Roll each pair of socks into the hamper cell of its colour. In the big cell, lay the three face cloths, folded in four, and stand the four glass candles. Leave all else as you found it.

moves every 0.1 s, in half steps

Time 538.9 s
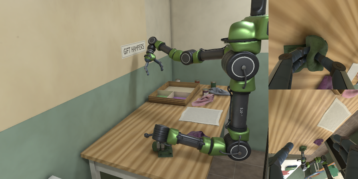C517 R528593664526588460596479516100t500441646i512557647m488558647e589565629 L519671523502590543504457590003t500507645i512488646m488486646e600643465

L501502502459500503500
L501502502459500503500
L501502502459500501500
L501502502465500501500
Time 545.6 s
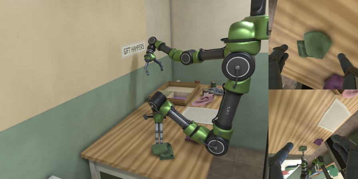C517 R528593664526588460596479516100t500441646i512557647m488558647e589566629 L518655522499600492513508599125t500572646i512430647m488430647e582642474

hold
hold
hold
R510512483501500504500t500491500i500510500m500509500 L501500498t500503500i500496500m500496500
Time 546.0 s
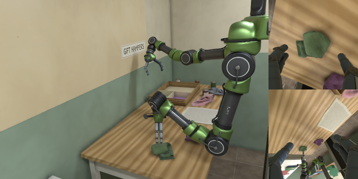C517 R528593664526588460597479516101t500440646i512558647m488558647e589566629 L519654523499600494514507599125t500572646i512430647m488429647e582642474

R517530466505498509500t500485500i500516500m500516500 L501502498500498500500
R531554441508496514500 L503502497
R540570422510494520500t500493499i500507499 L505504496502498499500t500501500
R551582407511492524500m500502500 L505504495
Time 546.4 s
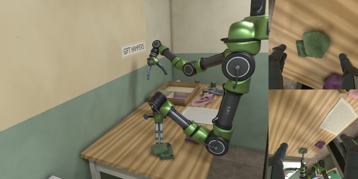C517 R532602656519592465598487517126t500426645i512573647m488574647e592585624 L519655523499600494513506599126t500575646i512426647m488426647e583642474

R553586400513492523500t500499500i500501500 L505504495
R556584397513490525500 L505504495
R555580393515490525500 L505504495502500499500
R559572390517488524500
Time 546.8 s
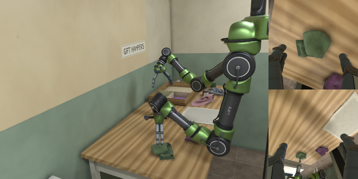C517 R540616640507596473598499522126t500425645i512574647m488574647e602611612 L519656522499600495513505599126t500575646i512426647m488426647e584642473

R559566386520488526500 L503504495504498499500
R559562384520488526500 L505504496
R559560384520488526500 L505504495
R561560383519488524500 L505504495502500501500
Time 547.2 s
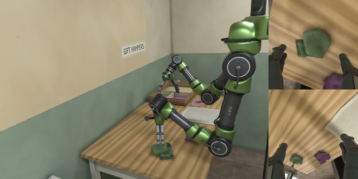C517 R549627622494599485595510528126t500425645i512574647m488574647e615629595 L520656522500600496512504599126t500575646i512426647m488426647e585642472

R558558382519488524500 L505504495
R556556380516488518500 L505504496
R553554379512488513500 L505504496502498499500
R551552378506488507500 L505504496
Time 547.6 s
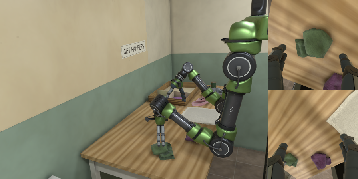C517 R557636603485599493592516536126t500425645i512574647m488574647e632640577 L521657521500600497512503599126t500575646i512426647m488426647e586642472

R549550378503490503500 L505504495502498499500
R546548377502490499500
R546548375501492498500 L505504496502500501500
R544548375501492498500 L505504496
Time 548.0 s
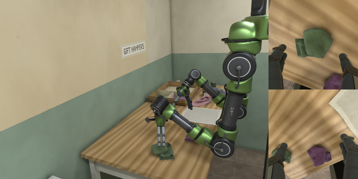C517 R564644583486599494590515541126t500425646i512574647m488574647e648643564 L521658521500600498511502599126t500575646i512426647m488426647e587643471

R544548375499492498500 L505504496502498499500
R546548377499490498500 L505504496502498499500
R549548378499490498500 L505504496
R552552382502490493500 L505504496502500499500
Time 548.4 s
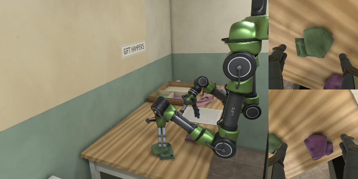C517 R571652563488599494588514545126t500425646i512574647m488574647e664643559 L522659520500600499510501599126t500575646i512426647m488426647e588643470

R556552389505492488500 L505504496
R555548408508494485500 L503504497502500499500
R550540432508496485500 L503502497
R534526459
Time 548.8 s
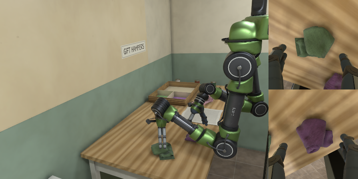C517 R579659549495600498587505548126t500425646i512574647m488574647e675641562 L522659520500600500510500599126t500575646i512426647m488426647e589643470

hold
hold
hold
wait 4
R502500501
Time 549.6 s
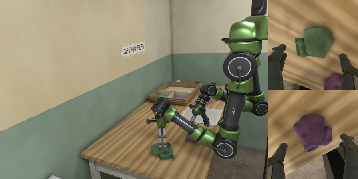C517 R580660548497600498587504549126t500425646i512574647m488574647e676640564 L522659520500600500510500599126t500575646i512426647m488426647e589643470

hold
hold
hold
R500508500 L502508499
R500516500501500498500 L502518499
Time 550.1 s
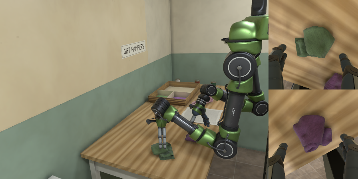C517 R580661548497600498587504549126t500425646i512574647m488574647e677640563 L522660520500600500510500599126t500575646i512426647m488426647e590643470

R502530499 L501534498
R502540499 L501544498
R504548501501500498500 L501550496
R502550501501500498500 L503552495502502501500
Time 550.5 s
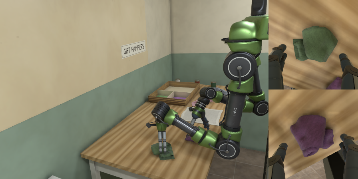C517 R580666548498600499587502549126t500425646i512574647m488574647e678640564 L522666519501600500510500599126t500575646i512426647m488426647e592643468

R502552501 L503554495
R502550501501500498500 L503554497
R502542499 L501546498500502500500
R502534499 L501536498
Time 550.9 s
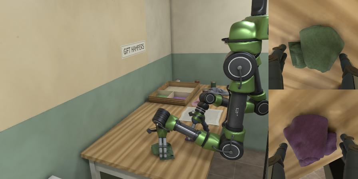C517 R581675548500600500587501549126t500425646i512574647m488574647e680639564 L522674519500600501511499599126t500575646i512426647m488426647e595643467

R502522499 L501522498
hold
hold
hold
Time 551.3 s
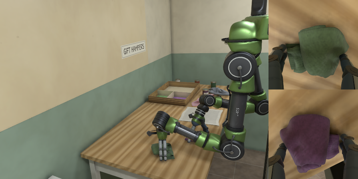C517 R581677548500600500587500549126t500425646i512574647m488574647e680639564 L522677519500600500512500599126t500575646i512426647m488426647e596643467

hold
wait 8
Rt500508500i500492500m500492500 Lt500492500i500508500m500508500
Rt500512500i500488500m500488500 Lt500488500i500512500m500512500
Rt500511500i500489500m500489500 Lt500489499i500511499m500510499
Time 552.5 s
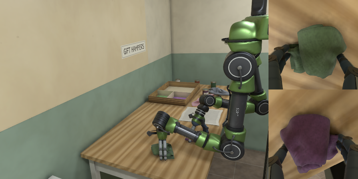C517 R581677548500600500587500549113t500434646i512564647m488564647e680639564 L522677519500600500512500599114t500566646i512436647m488435647e596643467

Rt500511499i500490499m500490499 Lt500489499i500510499m500509499
Rt500511500i500489500m500490500 Lt500489500i500511500m500510500
Rt500511500i500489500m500489500 Lt500487500i500512500m500511500
Rt500512500i500488500m500489500 Lt500487500i500512500m500511500
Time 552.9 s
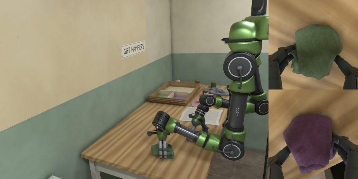C517 R581677548500600500587500549088t500447646i512552647m488552647e680639564 L522677519500600500512500599088t500553645i512449647m488447647e596643467

Rt500511500i500489500m500489500 Lt500488500i500512500m500511500
Rt500511500i500489500m500489500 Lt500488500i500512500m500511500
Rt500512500i500488500m500489500 Lt500488500i500512500m500512500
Rt500512500i500488500m500488500 Lt500488500i500512500m500512500
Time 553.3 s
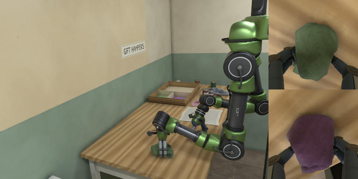C517 R581677548500600500587500549061t500461646i512538647m488539647e680639564 L522677519500600500512500599061t500539645i512462647m488460647e596643467

Rt500512500i500488500m500488500 Lt500488500i500512500m500512500
Rt500512500i500488500m500488500 Lt500488500i500512500m500512500
Rt500503499i500498499m500498499 Lt500495500i500505500m500512500
Rt500508498i500494499m500494499 Lt500495500i500505500m500506500
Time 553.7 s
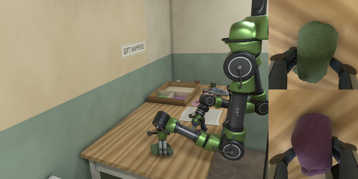C517 R581677548500600500587500549041t500471645i512529647m488529647e680639564 L522677519500600500512500599039t500528646i512472647m488472647e596643467

Rt500513497i500490498m500490498 Lt500496500i500505500m500506500
Rt500515496i500488497m500488497 Lt500495499i500504499m500503499
Ri500490498m500490498 Lt500490497i500508498m500508498
Rt500507499i500493499m500493499 Lt500487496i500510497m500510497
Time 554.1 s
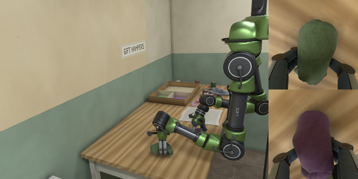C517 R581677548500600500587500549018t500483642i512519645m488519645e680639564 L522677519500600500512500599027t500521644i512477646m488477646e596643467

Rt500502500i500497500m500497500 Lt500490497i500508498m500508498
Rt500500501 Lt500495499i500505499
Rt500499501i500499501m500500501 Lt500499500i500503500m500501500
Rt500499501i500500501m500501501 Lt500501501i500502500m500500501
Rt500499501i500500501 Lt500501501i500501500m500499501
Lt500501501
Li500500501
hold
Rt500499500i500499500 Lt500500501m500499500
Ri500500499
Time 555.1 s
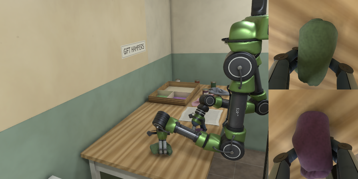C517 R581677548500600500587500549023t500480645i512520646m488520646e680639564 L522677519500600500512500599025t500521646i512479647m488479646e596643467

Ri500500499
Ri500501500 Lm500501500
Lt500499499
Rm500501500
Ri500499500
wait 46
R500486500 L502486499
R497470503499500502500 L500472500
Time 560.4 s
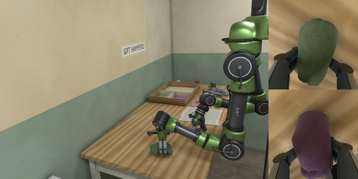C517 R581676549500600500587500549024t500479645i512520646m488521646e680639564 L522676519500600500512500599025t500521645i512479647m488479646e596643467

R491448505497500505500 L500450500
R486432508496500507500 L496434499
R474428511498496507500 L485426500
R461430515498494507500 L471426502502502499500
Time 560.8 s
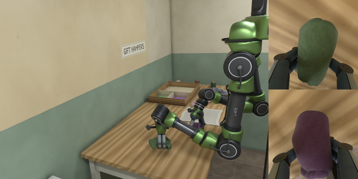C517 R578667550496600498587504550024t500479645i512520646m488521646e677640563 L521667519500600501512499599025t500521645i512479647m488479646e592643468

R449436518497490505500 L455432502504502499500
R441440521497488503500 L445438503506504498500
R436444522499486502500 L439442505506504498500
R433448521499486502500 L437444503506504500500
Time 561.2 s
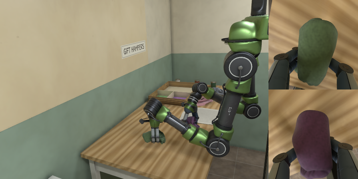C517 R568657553494600496583507555024t500479645i512520646m488521646e664643561 L512657520501600503514496599025t500521645i512479647m488479646e582642472

R433450521499486502500 L435448504506506500500
R433452521499486502500 L433450504506506500500
R429456522499484502500 L431456505
R427460522501484502500 L426460504504504501500
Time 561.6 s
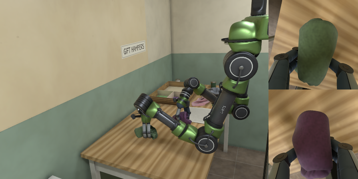C517 R557650557494600495578508562024t500479645i512520646m488521646e648643562 L501649521501600506517493598025t500521645i512479647m488479646e570638475

R425464523500482500500 L424468505
R423468522502480499500 L423472505502504499500
R421472522502478499500 L423476505500504500500
R421476522502478499500 L420476504
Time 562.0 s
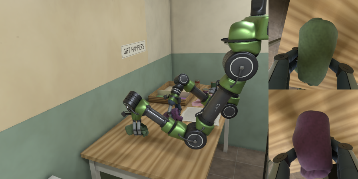C517 R544645560495600495571507570024t500479645i512520646m488521646e632641565 L488645522502600507519492598025t500521645i512479647m488479646e558633478

R419478523502478499500 L420478504
R419478523502478499500 L420478504501502502500
R419478523500478500500 L420480504501504502500
R419478523500480500500 L420480504
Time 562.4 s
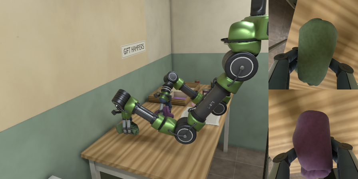C517 R531642564496600495562506578024t500479645i512520646m488521646e617636568 L475642522502600507520492598025t500521645i512479647m488479646e547627480

R421480522502480499500 L420480504
R423480522502480499500 L423480505501502502500
R433482519502482501500 L433482504
R448484515501486502500 L449486504501502502500
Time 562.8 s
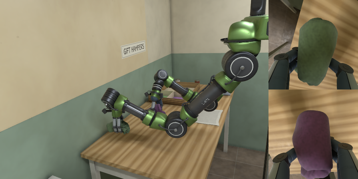C517 R518640568497600496554505584024t500479645i512520646m488521646e604629571 L462640523502600507521492597025t500521645i512479647m488479646e537619482

R469490509 L469490502
R487494506500496500500
R497496503
hold
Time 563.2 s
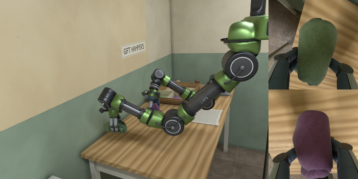C517 R515639568497600495551505586024t500479645i512520646m488521646e600627572 L459639523501600508522492597025t500521645i512479647m488479646e533616482

hold
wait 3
L505496503
R504498501
hold
